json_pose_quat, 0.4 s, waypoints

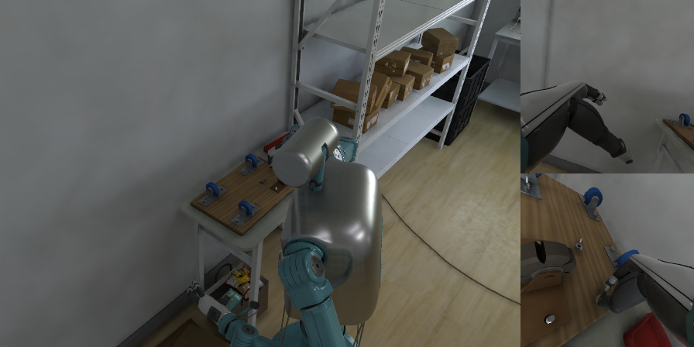R 333 -646 37, 0 0 -100, 98 18 0, 3, tips 15 33 124, 16 58 125, 7 45 64. L 362 183 162, 33 -82 -47, -91 -13 -40, 96, tips 15 12 123, 21 -106 124, 4 -106 125. Base. Camera 12 957 1316, 19 -76 -63, -97 -24 0
{"right": {"position": [0.333, -0.646, 0.037], "rotation": [0.001, -0.639, -0.769, -0.002], "gripper": 0.003, "thumb": [0.015, 0.033, 0.124], "index": [0.016, 0.058, 0.125], "middle": [0.007, 0.045, 0.064]}, "left": {"position": [0.362, 0.183, 0.162], "rotation": [0.184, 0.578, -0.632, 0.483], "gripper": 0.096, "thumb": [0.015, 0.012, 0.123], "index": [0.021, -0.106, 0.124], "middle": [0.004, -0.106, 0.125]}, "base": [0.000, 0.000, 0.000]}

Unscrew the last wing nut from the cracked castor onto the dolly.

{"right": {"position": [0.333, -0.646, 0.033], "rotation": [0.001, -0.642, -0.767, -0.002], "gripper": 0.000, "thumb": [0.016, 0.039, 0.122], "index": [0.017, 0.053, 0.123], "middle": [0.007, 0.044, 0.065]}}
